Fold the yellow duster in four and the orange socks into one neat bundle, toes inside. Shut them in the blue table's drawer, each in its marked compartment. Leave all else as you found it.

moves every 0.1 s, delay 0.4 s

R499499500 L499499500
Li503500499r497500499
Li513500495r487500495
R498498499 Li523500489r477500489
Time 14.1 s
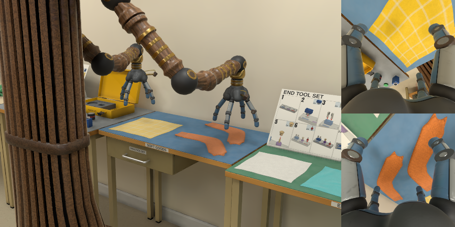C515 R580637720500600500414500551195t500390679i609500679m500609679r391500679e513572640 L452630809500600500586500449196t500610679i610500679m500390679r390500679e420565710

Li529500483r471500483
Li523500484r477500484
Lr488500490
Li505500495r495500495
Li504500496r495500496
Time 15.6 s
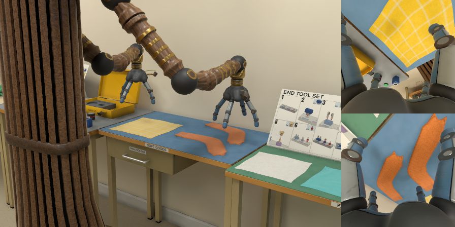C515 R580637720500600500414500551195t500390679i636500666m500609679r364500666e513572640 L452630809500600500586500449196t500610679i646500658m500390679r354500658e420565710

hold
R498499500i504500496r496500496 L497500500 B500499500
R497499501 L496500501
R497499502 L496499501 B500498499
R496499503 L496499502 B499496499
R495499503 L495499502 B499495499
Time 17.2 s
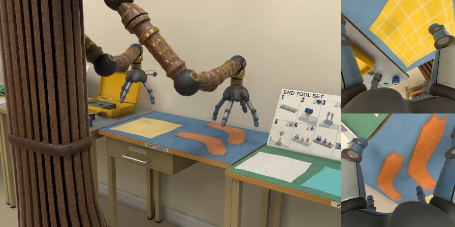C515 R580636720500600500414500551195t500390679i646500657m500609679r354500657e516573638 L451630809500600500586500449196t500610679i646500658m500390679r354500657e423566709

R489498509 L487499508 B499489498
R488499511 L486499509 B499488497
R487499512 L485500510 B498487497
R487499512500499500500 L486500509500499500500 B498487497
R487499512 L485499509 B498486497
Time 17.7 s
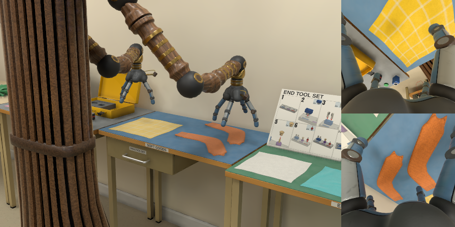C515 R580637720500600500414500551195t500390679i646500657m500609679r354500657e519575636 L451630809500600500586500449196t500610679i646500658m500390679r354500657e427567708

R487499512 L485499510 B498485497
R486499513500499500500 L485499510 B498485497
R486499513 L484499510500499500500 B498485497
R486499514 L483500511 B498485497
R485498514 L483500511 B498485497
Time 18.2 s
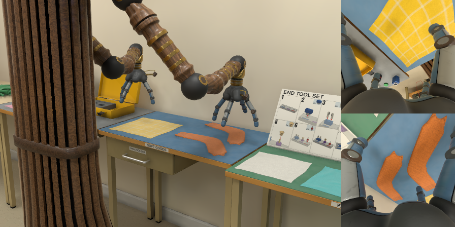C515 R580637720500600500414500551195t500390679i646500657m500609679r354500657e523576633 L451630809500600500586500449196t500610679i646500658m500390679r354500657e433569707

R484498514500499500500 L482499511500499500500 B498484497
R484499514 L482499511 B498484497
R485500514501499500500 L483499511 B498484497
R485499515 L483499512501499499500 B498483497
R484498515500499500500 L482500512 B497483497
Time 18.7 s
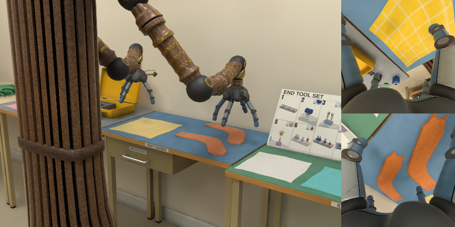C515 R580637720500600500414500551195t500390679i646500657m500609679r354500657e528578630 L451630809500600500586500449196t500610679i646500658m500390679r354500657e438570707

R484499515e504499510 L482500511500499500500 B497483496
R484499515 L482499512 B498483496
R485499514500499500500 L482499512e501499513 B498483497
R484499515 L482500512500499500500 B498483497
R484499515 L482500512 B498483496
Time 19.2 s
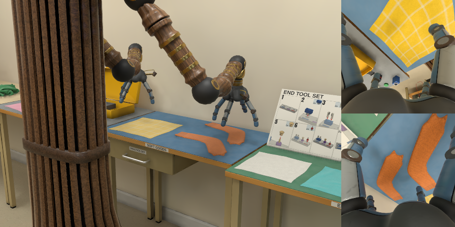C515 R580636720500600500414500551195t500390679i646500657m500609679r354500657e534580627 L451630809500600500586500449196t500610679i646500658m500390679r354500657e445572706

R484499515500499500500 L481500511 B498483496
R484499515 L482499511501499500500 B498484497
R484499514501499500500 L482499511 B498484497
R484499514 L482500512500499500500 B497484497
R485499514500499500500 L483500511 B497484497
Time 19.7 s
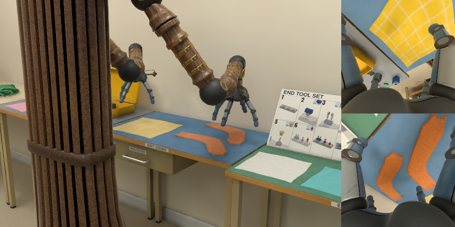C515 R580637720500600500414500551195t500390679i646500657m500609679r354500657e541580625 L451630809500600500586500449196t500610679i646500658m500390679r354500657e452572706

R486499514 L484499511 B498484497
R486499513 L484499511500499500500 B498484497
R486499513 L484500511 B498485497
R486499513501499500500 L484500510 B498485497
R486498513 L484499509 B498486497
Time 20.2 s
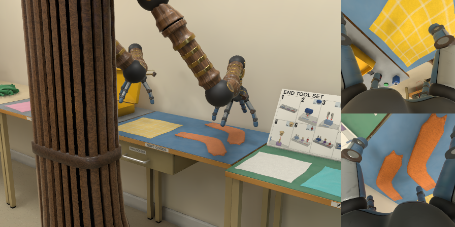C515 R579637721500600500414500551195t500390679i646500657m500609679r354500657e547581622 L450630809500600500586500449196t500610679i646500658m500390679r354500657e458573706

R487498512500499499500 L485499509501499500500 B498486497
R487499512 L486499509 B499486497
R488500511 L486500509 B499487497
R488500511 L487500509 B498488498
R488499510500499500500 L486500508500499500500 B498488498
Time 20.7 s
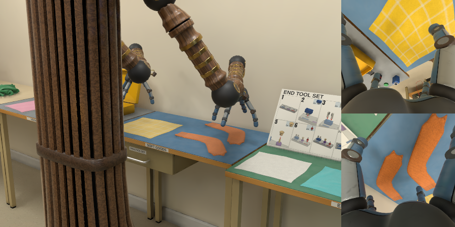C515 R580637721500600500414500551195t500390679i646500657m500609679r354500657e553581621 L450630809500600499586500449196t500610679i646500658m500390679r354500657e463573707

R488498509 L486499507 B499489498
R490498509 L488499507 B499490498
R490499509 L490500507 B498490498
R491499508 L490500507 B498490498
R492499507 L490499506 B499491498
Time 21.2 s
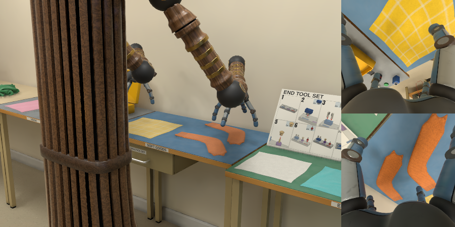C515 R580637721500600499414500551195t500390679i646500657m500609679r354500657e558581620 L450630809500600500586500449196t500610679i646500658m500390679r354500657e467574707

R493499506501499500500 L490500505500499500500 B499492498
R492499506 L492500505 B499493498
R492499506 L492500504 B499494499
R494499505 L493500503 B500494499
R495499504 L494500503 B500495499
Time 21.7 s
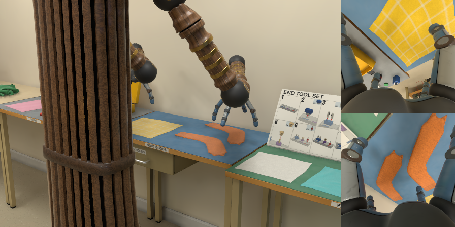C515 R580636721500600500414500551195t500390679i646500657m500609679r354500657e561581619 L450629809500600500586500449196t500610679i646500658m500390679r354500657e470574708

R495499503 L495499503 B499496499
R496500503 L495499502 B499496499
R496499502 L496499501501499499500
B500498500
R498499501 L498500501500500500500
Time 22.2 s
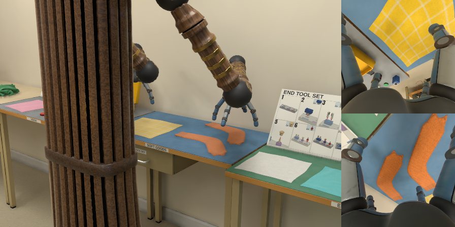C515 R580636721500600500414500551195t500390679i646500657m500609679r354500657e564581618 L450630809500600499586500449196t500610679i646500658m500390679r354500657e472573709

hold
hold
hold
hold
Le492505502
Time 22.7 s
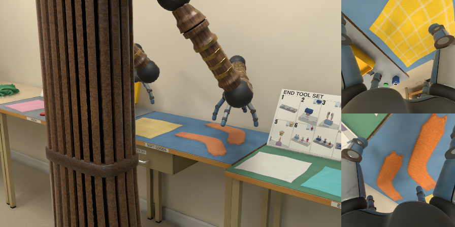C515 R580637721500600500414500551195t500390679i646500657m500609679r354500657e564581618 L450630809500600500586500450196t500610679i646500658m500390679r354500657e473573708

Le481514501
Le475518501
L498500500e474517502
Le475515503
Le475513503
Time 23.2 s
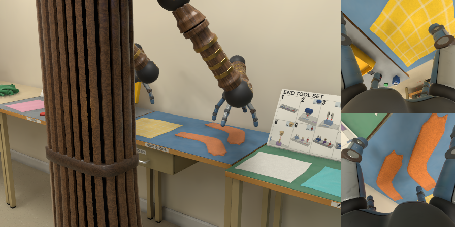C515 R580637721500600500414500551195t500390679i646500657m500609679r354500657e564581618 L451629809500600500586500450196t500610679i646500658m500390679r354500657e471574708

Le476512503
Le477510504
Le478509504
Le479508504
Le480507505
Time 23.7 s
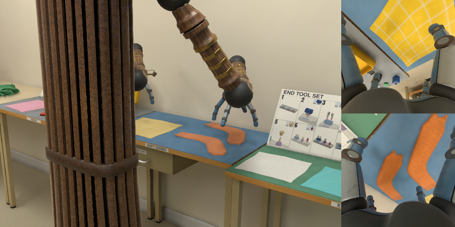C515 R580636721500600500414500551195t500390679i646500657m500609679r354500657e564581618 L450630810499600500586501450196t500610679i646500658m500390679r354500657e457584708

Le481506505
Le482505505
Le483504505
Le485503505
Le486503505
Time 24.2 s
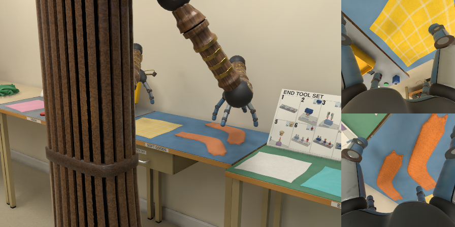C515 R580637721500600500414500551195t500390679i646500657m500609679r354500657e564581618 L450630810499600500586501450196t500610679i646500658m500390679r354500657e444589710

hold
Le495500503
hold
hold
hold
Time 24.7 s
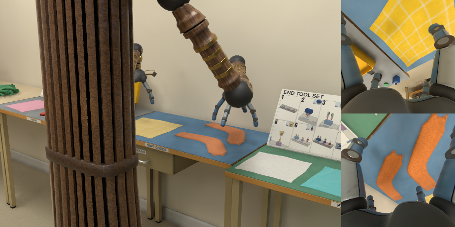C515 R580637721500600500414500551195t500390679i646500657m500609679r354500657e564581618 L450630810499600500586500450196t500610679i646500658m500390679r354500657e435592712

hold
L501499499
L503498500
L506496502501501499500
L508495504501502498500e501498507
L511493505501502498500e499497509
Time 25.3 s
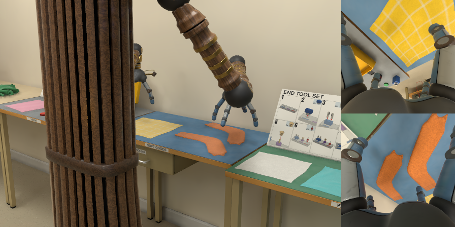C515 R580637721500600500414500551195t500390679i646500657m500609679r354500657e564581618 L450630810500600500586500450196t500610679i646500658m500390679r354500657e433592712

L513492506502501498500e500497509
L516491507502502498500e501496510
L517490508502502497500e501496512
L518489508502503497500e500495513
L519489507502503497500e498495513
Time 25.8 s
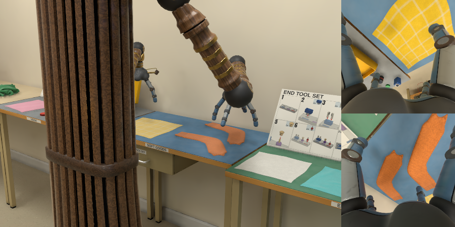C515 R580636721500600500414500551195t500390679i646500657m500609679r354500657e564581618 L455627812502600501585499447196t500610679i646500658m500390679r354500657e433591714

L520488508502503497500e498495514
L520488508502503497500e497494516
L519488507502503498500e496494516
L517489506502504498500e495494516
L516490506501504498500e493494516
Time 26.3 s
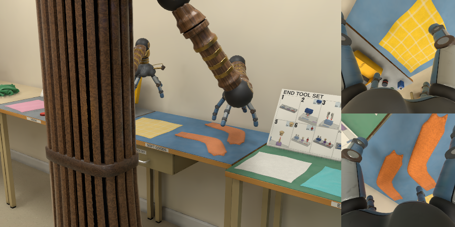C515 R580636721500600500414500551195t500390679i646500657m500609679r354500657e564581618 L466622817506600504582497443196t500610679i646500658m500390679r354500657e433590720

L515491505501503498500e492493517
L513494503501503499500e491494516
L510496502500503500500e490494515
L508497501500503500500e490494515
L506499500500503500500e489494514
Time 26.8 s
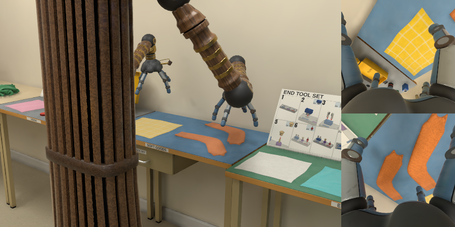C515 R580636721500600500414500551195t500390679i646500657m500609679r354500657e564581618 L477616821509599507578497438196t500610679i646500658m500390679r354500657e430587728

L504501499499503501500e488494514
L501503499499502501500e488494514
L499505498499502501500e487495512
L498506497498502502500e488494511
L497506496498501502500e489494511
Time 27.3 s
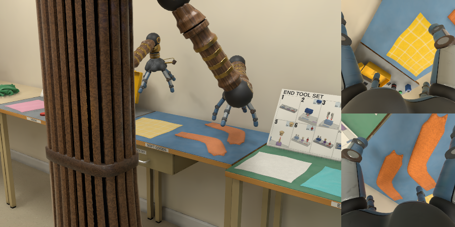C515 R580636721500600500414500551195t500390679i646500657m500609679r354500657e564581618 L482615822508599507575498434196t500610679i646500658m500390679r354500657e424584735

L495507496498501502500e488495509
L494508496498501502500e489496508
L494507496e491496507
L494506496498500501500e492496506
L494505496498501502500e494496507
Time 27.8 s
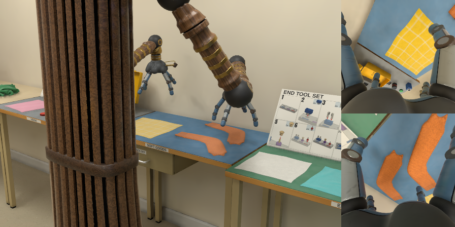C515 R580637721500600500414500551195t500390679i646500657m500609679r354500657e564581618 L481619821504600504573499431196t500610679i646500658m500390679r354500657e417582741

L495505497e495497506
L497503497499500501500e497497504
L498501498e499497503
L499500498
hold
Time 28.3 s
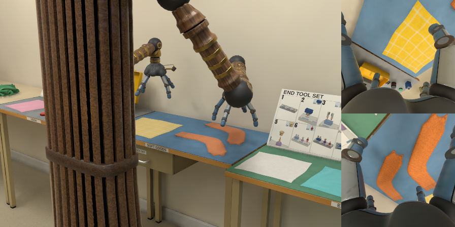C515 R579637721500600500414500551195t500390679i646500657m500609679r354500657e564581618 L478623819501600501572500430196t500610679i646500658m500390679r354500657e411580743

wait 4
L499498498
hold
hold
hold
Le496496507
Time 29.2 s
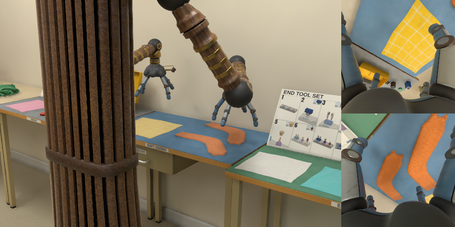C515 R580637721500600500414500551195t500390679i646500657m500609679r354500657e564581618 L478624819500600500572500431196t500610679i646500658m500390679r354500657e410580744

Le489492512
Le485489515
Le485487516
Le485486517
Le485485517
Le485484517
